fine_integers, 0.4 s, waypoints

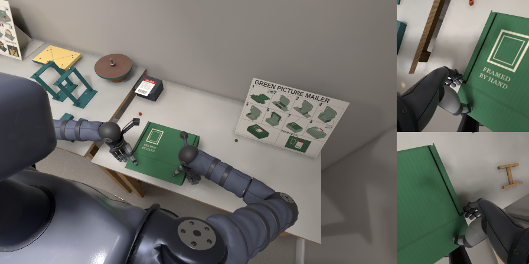R 339 -99 64, -30 49 -82, 42 -70 -57, 56, tips 16 11 124, 22 82 126, 4 82 126, -12 83 122, -28 84 109. L 333 135 64, -28 -50 -82, -39 -72 57, 59, tips 14 -10 125, 21 -84 125, 4 -83 125, -13 -84 122, -28 -87 109. Base. Camera 81 -221 885, 51 13 -85, 32 -95 4
33901,-9921,6411,-24511,-6807,2177,5571,1562,1090,12430,2151,8156,12553,374,8166,12563,-1202,8261,12195,-2756,8421,10890,33265,13459,6404,24618,-6341,-2039,5887,1448,-989,12470,2129,-8423,12515,433,-8329,12489,-1270,-8423,12190,-2772,-8664,10910,0,0,0

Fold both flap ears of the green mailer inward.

34027,-10301,6411,-24603,-6788,2032,5379,1455,1292,12530,2090,8092,12575,376,8160,12567,-1205,8259,12199,-2750,8436,10888,33138,13839,6404,24694,-6419,-1842,5793,1464,-1006,12376,2127,-8310,12529,439,-8301,12491,-1267,-8442,12191,-2771,-8660,10913,1,0,-4
